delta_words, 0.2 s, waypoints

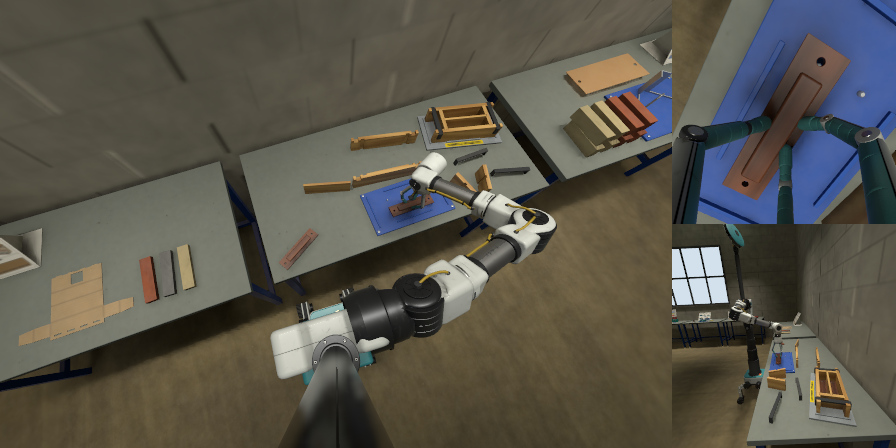R 338 1108 531, 0 100 0, -35 0 93, 31, tips 0 -22 202, 19 12 203, -17 12 203. Base. Camera 1155, -1 93 36, 100 1 0

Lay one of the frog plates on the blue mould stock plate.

R left 2 down 8 away 4 tipaway 1 cw 1 tipright 1 close 16t500510498i502494500m499494499 B500500500
